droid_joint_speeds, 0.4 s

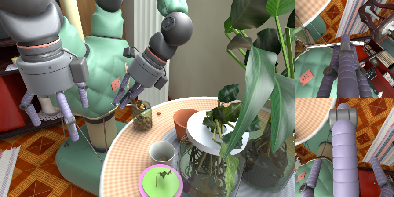R joints 34 -2 15 114 -24 44 -18, 339 -440 192, 0 0 -100, 0 -100 0, 102. L joints -37 60 3 86 25 58 23, 352 -265 136, -52 -34 -78, 7 -93 35, 14. Torso joints 45. Camera 629 -642 451, -38 74 -55, 90 43 -3

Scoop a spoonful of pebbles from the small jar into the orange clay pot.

[0.00, 0.00, 0.00, 0.00, 0.00, 0.00, 0.00, 0.00, 0.04, -0.38, 0.19, 0.45, 0.53, -0.69, -0.54, 1.00, 0.000]
